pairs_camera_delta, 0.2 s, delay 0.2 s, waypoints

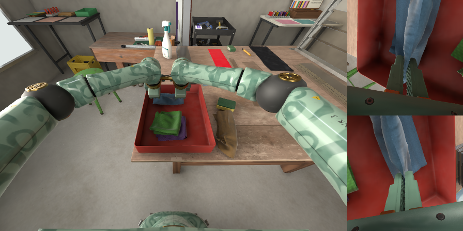R 30 -111 635, 0 25 97, 0 -97 25, 3. L -84 -113 632, 0 24 97, 0 97 -24, 7. Base. Head 0 50. Camera 495, 0 -64 -77

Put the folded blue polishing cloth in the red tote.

R: position x=+0 y=+27 z=+4 rotation rx=-1.7 ry=+0.0 rz=+0.0 grip=-3 | L: position x=+1 y=+27 z=+4 rotation rx=-1.8 ry=+0.1 rz=-0.1 grip=-1 | base forward=+0 left=+1 turn_left=+0.0
